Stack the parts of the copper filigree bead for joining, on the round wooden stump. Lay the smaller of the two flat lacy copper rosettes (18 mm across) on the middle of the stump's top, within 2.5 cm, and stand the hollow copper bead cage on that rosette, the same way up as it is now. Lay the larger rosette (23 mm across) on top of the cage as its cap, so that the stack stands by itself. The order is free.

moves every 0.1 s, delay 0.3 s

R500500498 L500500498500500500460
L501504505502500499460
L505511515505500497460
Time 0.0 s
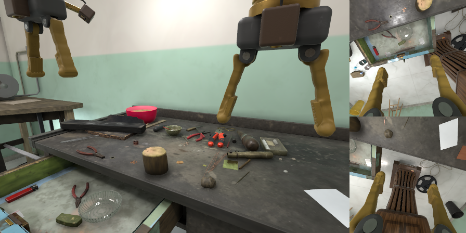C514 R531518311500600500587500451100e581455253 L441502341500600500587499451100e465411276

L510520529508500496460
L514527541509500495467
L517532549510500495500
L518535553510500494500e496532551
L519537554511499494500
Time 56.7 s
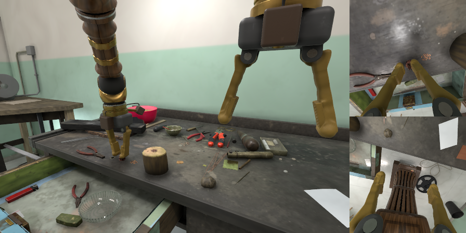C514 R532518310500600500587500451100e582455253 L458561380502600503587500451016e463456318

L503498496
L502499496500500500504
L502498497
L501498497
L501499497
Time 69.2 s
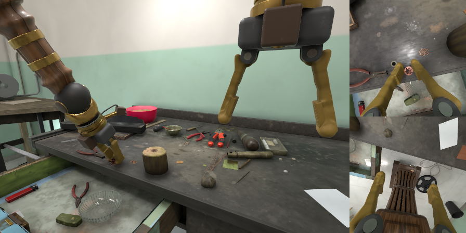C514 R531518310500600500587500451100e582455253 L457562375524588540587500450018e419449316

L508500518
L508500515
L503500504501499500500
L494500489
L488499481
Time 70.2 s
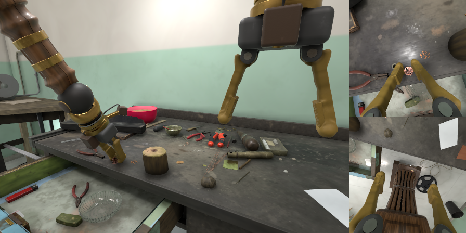C514 R532518310500600500587500451100e582455253 L457562376524588541587500450018e418450316

hold
L498500498
hold
hold
hold
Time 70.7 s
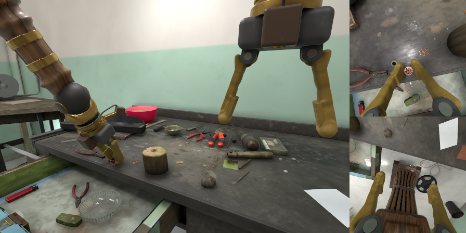C514 R532518310500600500587500451100e582455253 L456562376524588541587500450018e418450315

hold
hold
hold
hold
hold
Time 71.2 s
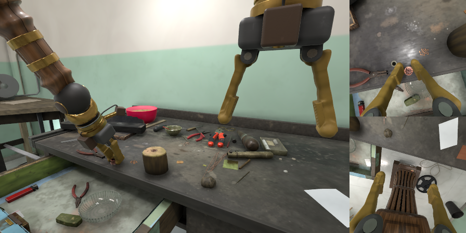C514 R531518310500600500587500451100e582455253 L457562376524588541587500450018e418450315

hold
hold
hold
hold
hold
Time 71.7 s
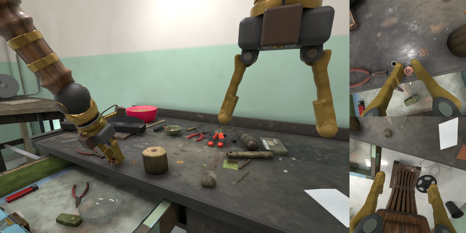C514 R532518310500600500587500451100e582455253 L457562376524588541587500450018e418450315

hold
L506500507
L512500515
L512500513
L505500503
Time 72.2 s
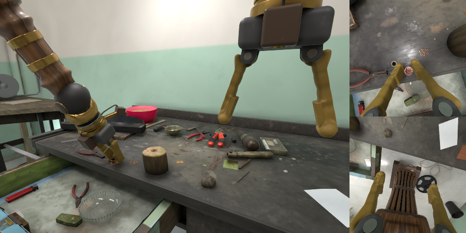C514 R531518310500600500587500451100e582455253 L457562376524588541587500450018e419450316

L494500490
L487500482
L487500483
hold
hold
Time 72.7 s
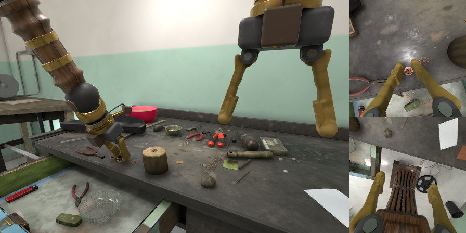C514 R531518310500600500587500451100e582455253 L459562378524588541587500450018e421450316

hold
hold
hold
hold
hold
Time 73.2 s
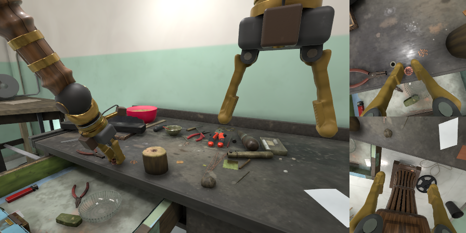C514 R532518310500600500587500451100e582455253 L457562375524588541587500450018e418450315

L503500508
L508500516
L508500513
L502500503
L493500490
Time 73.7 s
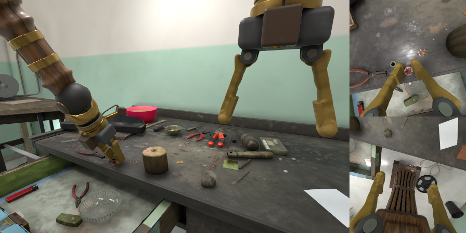C514 R531518310500600500587500451100e582455253 L458562377524588541587500450018e422450316

L488500483
L489499484
hold
hold
hold
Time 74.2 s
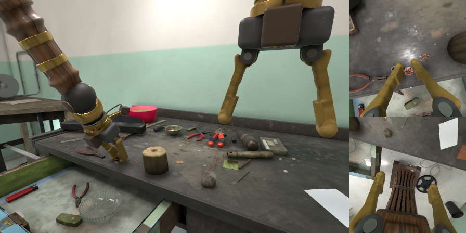C514 R532518310500600500587500451100e582455253 L458562377524588541587500450018e419450316

hold
hold
hold
hold
L498499499
